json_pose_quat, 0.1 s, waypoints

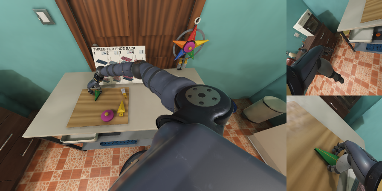R 709 -186 25, 1 -1 -100, 71 70 0, 49, tips 16 13 125, 24 83 126, 7 71 126, -10 40 66, -21 39 59. L 333 382 189, 0 0 -100, -100 0 0, 96, tips 15 12 123, 21 -106 124, 4 -106 125, -13 -107 122, -28 -104 102. Base. Head -49 52. Camera 99 -57 625, 40 -46 -79, -76 -65 0
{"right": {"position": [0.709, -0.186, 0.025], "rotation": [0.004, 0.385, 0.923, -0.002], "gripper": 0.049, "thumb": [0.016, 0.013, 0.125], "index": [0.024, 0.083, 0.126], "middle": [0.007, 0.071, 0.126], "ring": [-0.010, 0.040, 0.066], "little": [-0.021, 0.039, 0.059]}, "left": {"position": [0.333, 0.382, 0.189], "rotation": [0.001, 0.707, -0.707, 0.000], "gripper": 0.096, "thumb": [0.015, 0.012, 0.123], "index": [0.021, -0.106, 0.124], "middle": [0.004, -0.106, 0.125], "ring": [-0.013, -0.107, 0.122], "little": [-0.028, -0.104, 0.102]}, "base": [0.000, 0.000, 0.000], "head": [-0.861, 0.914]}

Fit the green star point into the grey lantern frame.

{"right": {"gripper": 0.047, "thumb": [0.015, 0.012, 0.124], "index": [0.024, 0.075, 0.125], "middle": [0.006, 0.072, 0.125]}, "left": {"position": [0.334, 0.382, 0.189]}, "head": [-0.858, 0.914]}
